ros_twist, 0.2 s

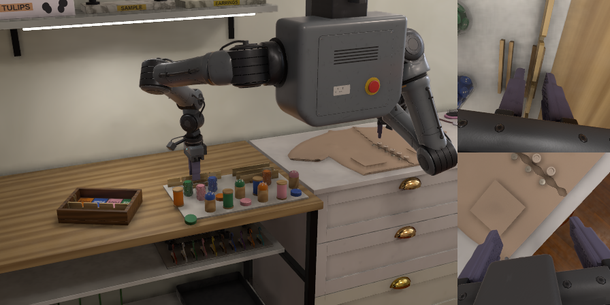R 306 -471 149, 36 -31 -88, -64 -77 0, 94. L 513 252 38, 0 0 -100, 100 -3 0, 26. Camera -1267 832 812, 87 -35 -35, -38 -92 -2

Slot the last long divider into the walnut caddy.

right_twist: {linear: {x: 0.000, y: 0.000, z: 0.000}, angular: {x: 0.00, y: 0.00, z: 0.00}}
right_gripper: {position: 0.094}
left_twist: {linear: {x: -0.002, y: 0.002, z: -0.015}, angular: {x: 0.00, y: 0.00, z: 0.00}}
left_gripper: {position: 0.026}
